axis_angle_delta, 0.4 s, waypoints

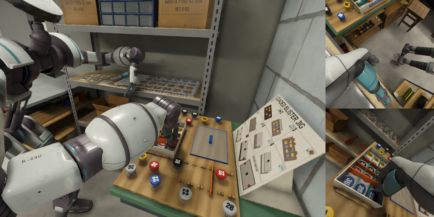R 711 -152 902, 10 2 -99, 33 94 6, 0, tips 21 47 152, 32 64 153, 8 64 153. L 383 348 984, -73 14 -67, -51 53 67, 119, tips 21 14 152, 30 -130 154, 6 -130 154. Base. Camera 644 -736 1352, 3 90 -44, 100 -2 4

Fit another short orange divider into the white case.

right position: 0.0 -0.2 -0.7; rotation: 0.41 0.91 0.02 1.9; thumb: 0.2 2.9 -1.3; index: -0.2 -1.3 -0.6; middle: -0.1 -1.3 -0.7
left position: 0.0 0.0 0.0; rotation: -0.01 -1.00 0.08 0.4
base: 0.0 -0.1 0.0
